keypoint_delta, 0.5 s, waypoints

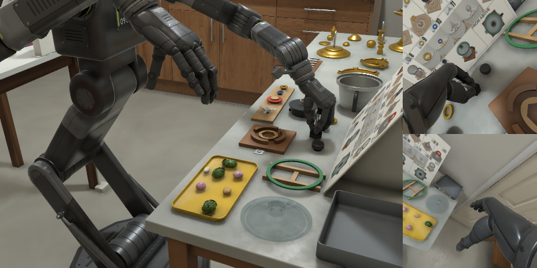R -43 265 693, 0 100 0, 90 0 -44, 96, tips 15 -12 123, 21 106 124, 4 106 125, -13 107 122, -28 104 102. L 311 552 1100, 0 100 0, -76 0 66, 0, tips 15 -38 124, 24 -53 125, 7 -54 125, -10 -40 61, -21 -39 55. Base. Camera 584, -1 46 89, 100 3 0

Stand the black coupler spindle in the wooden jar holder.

L435458495503501496499501506t501490496i498506498m499506497r500499496l500500498 B500500500
